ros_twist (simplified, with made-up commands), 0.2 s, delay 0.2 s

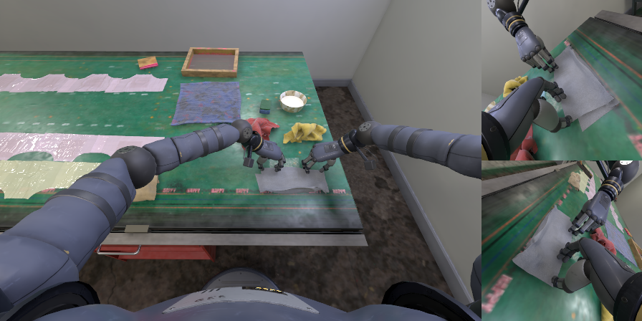R 524 -283 866, 0 4 -100, 4 100 4, 38, tips 15 20 124, 24 73 126, 6 74 125, -10 40 66, -21 39 60. L 531 -111 866, 0 -3 -100, -3 100 -3, 39, tips 15 -20 124, 23 -74 126, 6 -74 126, -10 -40 66, -21 -39 59. Base. Head 0 55. Camera 122 0 1500, 57 0 -82, 0 -100 0

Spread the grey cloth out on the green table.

right_twist: {linear: {x: 0.000, y: 0.001, z: -0.007}, angular: {x: 0.00, y: 0.00, z: 0.00}}
right_gripper: {position: 0.038}
right_thumb: {thumb_x: 0.000, thumb_y: 0.000, thumb_z: 0.000}
right_index: {index_x: 0.000, index_y: 0.000, index_z: 0.000}
right_middle: {middle_x: 0.000, middle_y: 0.000, middle_z: 0.000}
right_ring: {ring_x: 0.000, ring_y: 0.000, ring_z: 0.000}
right_little: {little_x: 0.000, little_y: 0.000, little_z: 0.000}
left_twist: {linear: {x: -0.002, y: 0.001, z: -0.006}, angular: {x: 0.00, y: 0.00, z: 0.00}}
left_gripper: {position: 0.038}
left_thumb: {thumb_x: 0.000, thumb_y: 0.000, thumb_z: 0.000}
left_index: {index_x: 0.000, index_y: 0.000, index_z: 0.000}
left_middle: {middle_x: 0.000, middle_y: 0.000, middle_z: 0.000}
left_ring: {ring_x: 0.000, ring_y: 0.000, ring_z: 0.000}
left_little: {little_x: 0.000, little_y: 0.000, little_z: 0.000}
cmd_vel: {linear: {x: 0.000, y: 0.000}, angular: {z: 0.00}}
head: {pan: 0.00, tilt: 0.00}
